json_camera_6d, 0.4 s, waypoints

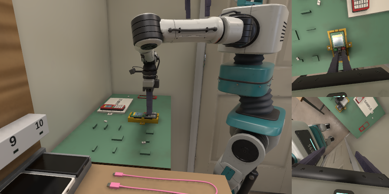R 263 -421 944, 10 93 36, -47 -28 84, 128. L 18 70 906, 0 95 30, 14 -30 94, 14. Base. Camera 388, 0 -95 -30
{"right": {"position": [0.263, -0.421, 0.944], "rotation": [-0.880, 0.250, -0.405, -0.465, -0.276, 0.841], "gripper": 0.128}, "left": {"position": [0.018, 0.070, 0.906], "rotation": [-0.990, -0.038, 0.135, 0.140, -0.299, 0.944], "gripper": 0.014}, "base": [0.000, 0.000, 0.000]}

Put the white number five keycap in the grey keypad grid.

{"right": {"position": [0.263, -0.421, 0.944], "rotation": [-0.880, 0.250, -0.405, -0.465, -0.277, 0.841], "gripper": 0.128}, "left": {"position": [0.018, 0.072, 0.907], "rotation": [-0.990, -0.038, 0.135, 0.140, -0.299, 0.944], "gripper": 0.019}, "base": [0.000, 0.000, 0.000]}
